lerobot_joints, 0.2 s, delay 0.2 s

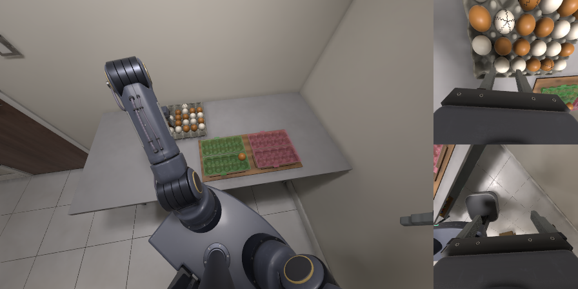R joints 19 -5 0 100 -19 79 -17, 326 -396 1156, 0 0 -100, 0 -100 0, 110. L joints 50 34 -19 83 19 52 -32, 316 599 895, 16 -17 -97, 67 -70 23, 44. Torso joints 568. Base. Head 35 58. Camera 28 40 1567, 43 30 -85, 57 -82 0
{"right_j1.pos": 19.3, "right_j2.pos": -5.0, "right_j3.pos": -0.3, "right_j4.pos": 99.6, "right_j5.pos": -19.2, "right_j6.pos": 79.2, "right_j7.pos": -17.0, "right_grip.pos": 100, "left_j1.pos": 49.5, "left_j2.pos": 34.5, "left_j3.pos": -18.9, "left_j4.pos": 83.2, "left_j5.pos": 18.6, "left_j6.pos": 51.6, "left_j7.pos": -32.1, "left_grip.pos": 40, "t1.pos": 567.7, "forward.pos": 0.0, "left.pos": 0.0, "turn_left.pos": 0.0, "pan.pos": 35.0, "tilt.pos": 58.0}

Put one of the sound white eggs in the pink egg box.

{"right_j1.pos": 19.3, "right_j2.pos": -5.0, "right_j3.pos": -0.3, "right_j4.pos": 99.6, "right_j5.pos": -19.2, "right_j6.pos": 79.2, "right_j7.pos": -17.0, "right_grip.pos": 100, "left_j1.pos": 49.8, "left_j2.pos": 36.3, "left_j3.pos": -18.7, "left_j4.pos": 83.3, "left_j5.pos": 19.0, "left_j6.pos": 49.5, "left_j7.pos": -32.5, "left_grip.pos": 40, "t1.pos": 567.7, "forward.pos": 0.0, "left.pos": 0.0, "turn_left.pos": 0.0, "pan.pos": 35.0, "tilt.pos": 58.0}
